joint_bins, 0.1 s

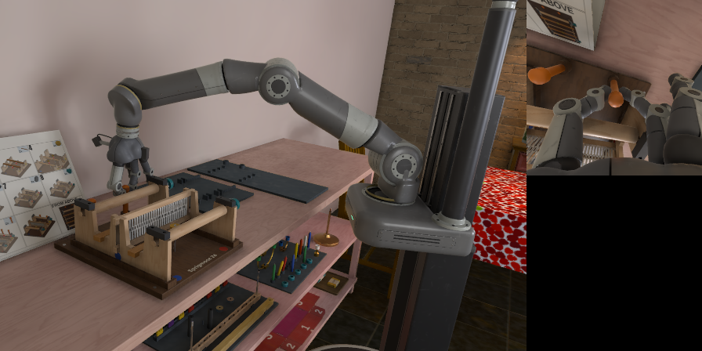R joints -9 56 -12 52 -17 81 79, 806 32 96, 7 -6 -100, -20 -98 5, 10, tips 0 -16 175, 30 98 175, 0 17 178, -30 99 175. Torso joints 719. Base. Camera 374 1137 543, 4 -95 -30, -99 -7 9

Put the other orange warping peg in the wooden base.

128 129 128 128 128 128 128 0 128 128 128 128 128 128 128 128 128 128 128 128 128 128 128 128
